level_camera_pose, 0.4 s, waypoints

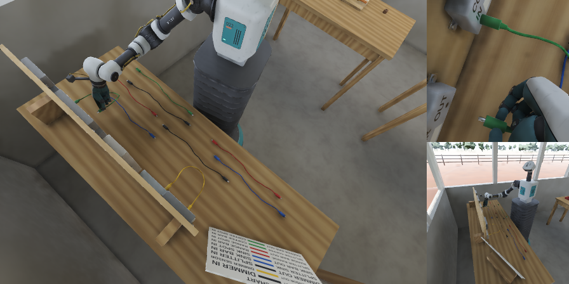R -446 926 522, 24 65 -72, -53 71 46, 2, tips 18 34 106, 19 58 108, 7 45 63, -10 43 56, -22 42 51. Base. Camera 1009, 10 92 38, 99 -11 0
R388731380524565428447571546002t500500500i500500500m500500500r500500500l500500500 B500500500

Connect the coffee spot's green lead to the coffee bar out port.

R386731377524565428447571546000t500502499i501496498 B499499500
